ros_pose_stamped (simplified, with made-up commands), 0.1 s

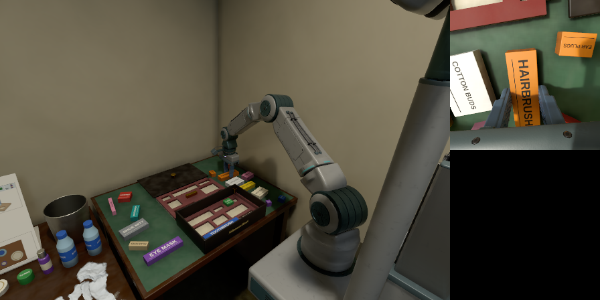R 666 -141 24, 0 0 -100, 100 -6 0, 35. Base. Camera -130 566 638, 69 -59 -41, -64 -77 2
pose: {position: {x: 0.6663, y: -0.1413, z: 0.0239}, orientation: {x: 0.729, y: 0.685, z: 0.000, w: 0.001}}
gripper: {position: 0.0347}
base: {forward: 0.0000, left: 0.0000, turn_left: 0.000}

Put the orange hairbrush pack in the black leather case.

pose: {position: {x: 0.6663, y: -0.1412, z: 0.0289}, orientation: {x: 0.728, y: 0.685, z: 0.000, w: 0.001}}
gripper: {position: 0.0268}
